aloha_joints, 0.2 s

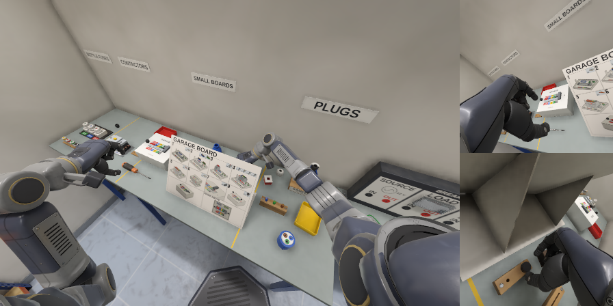R joints 28 50 -56 48 79 -76 -83, 559 -142 63, 0 4 -100, 7 100 4, 20, tips 14 22 125, 15 71 125, 7 43 74, -10 40 66, -22 39 60. L joints 51 31 -24 126 39 -94 -6, 467 284 346, 38 -6 -92, -91 14 -39, 32, tips 15 -15 125, 15 -78 126, 7 -44 74, -10 -40 66, -22 -39 59. Torso joints 685. Base. Camera 112 -12 725, 66 -10 -74, -15 -99 0
[0.882, 0.545, -0.411, 2.208, 0.686, -1.636, -0.112, 0.33, 0.015, -0.015, 0.125, 0.015, -0.078, 0.126, 0.007, -0.044, 0.074, -0.010, -0.040, 0.066, -0.022, -0.039, 0.059, 0.488, 0.875, -0.970, 0.835, 1.372, -1.327, -1.449, 0.21, 0.014, 0.022, 0.125, 0.015, 0.071, 0.125, 0.007, 0.043, 0.074, -0.010, 0.040, 0.066, -0.022, 0.039, 0.060, 0.685, 0.000, 0.000, 0.000]

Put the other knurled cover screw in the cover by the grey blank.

[0.882, 0.545, -0.411, 2.207, 0.685, -1.636, -0.112, 0.33, 0.015, -0.015, 0.124, 0.015, -0.078, 0.126, 0.007, -0.044, 0.074, -0.010, -0.040, 0.066, -0.021, -0.039, 0.059, 0.469, 0.862, -0.962, 0.781, 1.373, -1.303, -1.495, 0.21, 0.014, 0.022, 0.125, 0.014, 0.071, 0.125, 0.007, 0.044, 0.073, -0.010, 0.040, 0.066, -0.021, 0.039, 0.060, 0.685, 0.000, 0.000, 0.000]
